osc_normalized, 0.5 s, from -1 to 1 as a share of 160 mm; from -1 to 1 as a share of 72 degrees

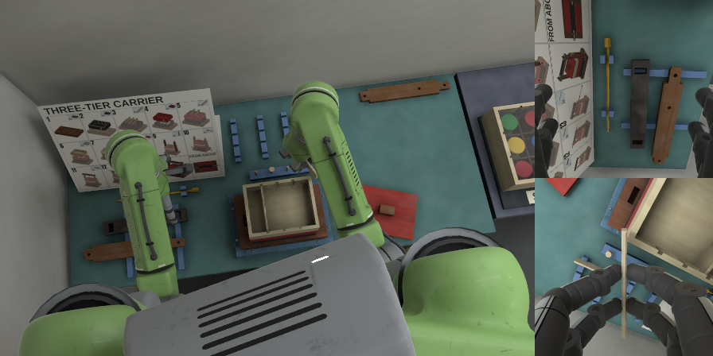R 406 -114 234, 1 2 -100, -47 88 1, 0, tips 18 -7 147, 18 8 146, -18 8 146, -18 -8 146. L 391 210 173, 0 0 -100, -100 0 0, 126, tips 18 74 147, 18 -74 147, -18 -74 147, -18 74 147. Base. Camera 94 4 1235, 26 -3 -96, -15 -99 -1

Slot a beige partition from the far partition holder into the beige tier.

[-0.504, 0.138, -0.015, 0.000, 0.004, -0.330, 1.00, 0.000, 0.000, 0.000, 0.000, 0.000, 0.000, 0.000, 0.000, 0.000, 0.000, 0.000, 0.000, 0.000, 0.000, 0.000, 0.000, 0.000, 0.000, -1.00, 0.000, 0.000, 0.000, 0.000, 0.000, 0.000, 0.000, 0.000, 0.000, 0.000, 0.000, 0.000, 0.000, 0.000, 0.000]
